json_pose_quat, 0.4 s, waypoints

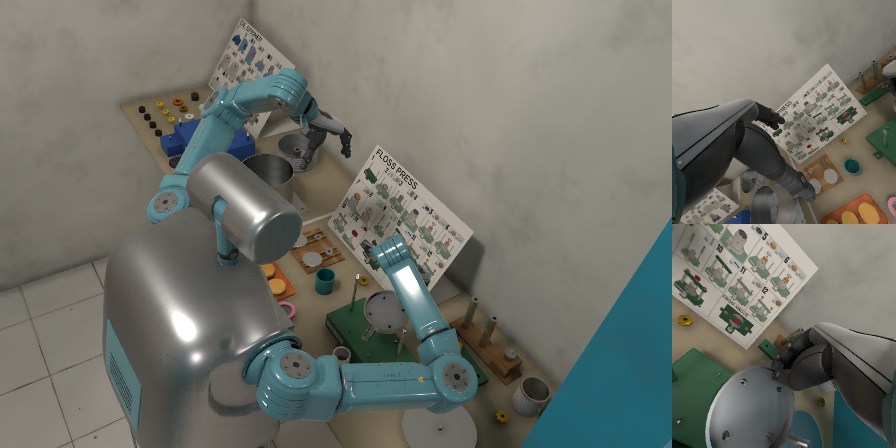R 509 -92 195, -9 1 -100, 99 -7 -9, 0, tips 15 41 124, 24 52 125, 5 53 125. L 441 192 443, -1 0 -100, -100 0 1, 96, tips 15 12 123, 23 -106 124, 6 -106 125. Base. Camera -225 -693 1264, 46 57 -68, 82 -56 10
{"right": {"position": [0.509, -0.092, 0.195], "rotation": [0.034, -0.731, -0.681, 0.030], "gripper": 0.000, "thumb": [0.015, 0.041, 0.124], "index": [0.024, 0.052, 0.125], "middle": [0.005, 0.053, 0.125]}, "left": {"position": [0.441, 0.192, 0.443], "rotation": [0.005, 0.707, -0.707, -0.004], "gripper": 0.096, "thumb": [0.015, 0.012, 0.123], "index": [0.023, -0.106, 0.124], "middle": [0.006, -0.106, 0.125]}, "base": [0.000, 0.000, 0.000]}

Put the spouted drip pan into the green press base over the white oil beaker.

{"right": {"position": [0.501, -0.086, 0.121], "rotation": [0.052, -0.811, -0.582, 0.038], "thumb": [0.018, 0.068, 0.111], "index": [0.020, 0.041, 0.119], "middle": [0.005, 0.042, 0.119]}}
